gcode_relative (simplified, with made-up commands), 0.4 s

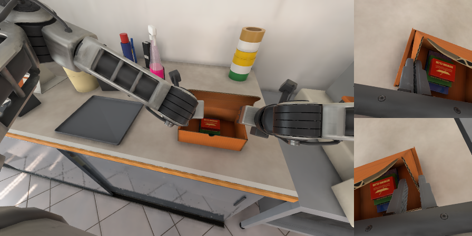R 474 -130 139, 71 5 -71, -1 -100 -7, 20. L 459 79 139, 70 6 -71, 15 -99 7, 2. Base. Head 14 46. Camera 118 20 459, 68 17 -72, 25 -97 0

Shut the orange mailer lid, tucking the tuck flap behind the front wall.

T1 G91 G1 X-21.6 Y-5.3 Z20.0 A-1.2 B0.8 C1.0 S20.3
T2 G91 G1 X0.0 Y0.0 Z0.0 A0.0 B0.0 C0.0 S0.4
